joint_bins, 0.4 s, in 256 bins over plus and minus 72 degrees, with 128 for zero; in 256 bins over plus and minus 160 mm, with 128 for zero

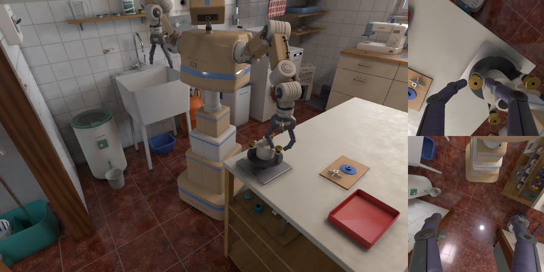R joints 147 0 -108 82 -84 58 75, 337 -83 385, 0 0 -100, 0 100 0, 126, tips 0 -74 146, 0 74 147. L joints -46 143 -18 73 -14 48 -125, 389 602 152, 0 0 -100, 27 -96 0, 33, tips 0 25 146, 0 -25 147. Torso joints 516. Base. Camera 1150 822 702, -66 -52 -55, -60 80 -5

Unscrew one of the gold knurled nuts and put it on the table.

128 128 128 128 128 128 129 255 128 128 128 128 128 128 128 127 129 128 127 128 109 67 128 128 128 128 128 128 129 128 128 128
